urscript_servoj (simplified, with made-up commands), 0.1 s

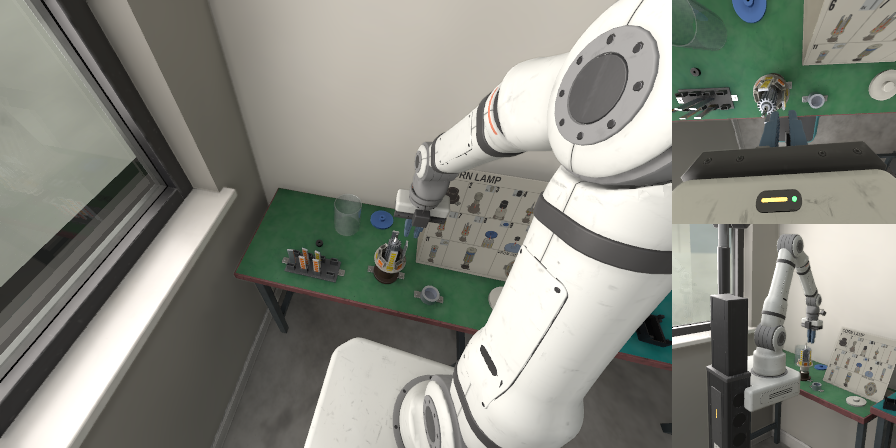R joints -17 14 128 0 38 11, 437 113 982, 0 0 -100, 11 -99 0, 13. Torso joints 524. Base. Camera -6 172 1547, 58 18 -80, 30 -95 0
servoj([-0.2934, 0.2460, 2.2273, -0.0032, 0.6659, 0.1876])
rq_move(225)
set_torso([0.524])
set_base([0.000, 0.000, 0.0000])

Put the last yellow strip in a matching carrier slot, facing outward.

servoj([-0.3193, 0.2012, 2.2044, -0.0032, 0.7341, 0.1959])
set_base([0.000, 0.000, -0.0001])
